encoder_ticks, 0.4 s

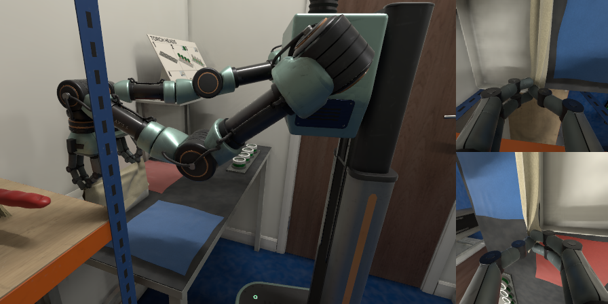R joints 69 -19 20 0 -109 31, 588 -27 901, -34 1 -94, 92 -20 -34, 0, tips 0 -4 142, 12 5 144, -12 7 145. L joints 43 -10 75 -10 -112 -10, 627 165 903, 9 2 -100, -97 22 -9, 0, tips 0 4 142, 12 -6 145, -12 -5 144. Torso joints 681. Base. Camera 184 694 1216, 12 -93 -34, -99 -14 3
2836,1829,2277,2052,807,2399,0,0,-4,142,12,5,144,-12,7,145,2535,1930,2897,1935,773,1934,0,0,4,142,12,-6,145,-12,-5,144,681,0,0,2048

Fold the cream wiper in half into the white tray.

2819,1827,2312,2046,790,2398,0,0,16,129,12,-11,136,-12,-11,136,2532,1928,2905,1931,770,1933,0,0,-16,129,12,12,135,-12,11,136,681,32,7,2061
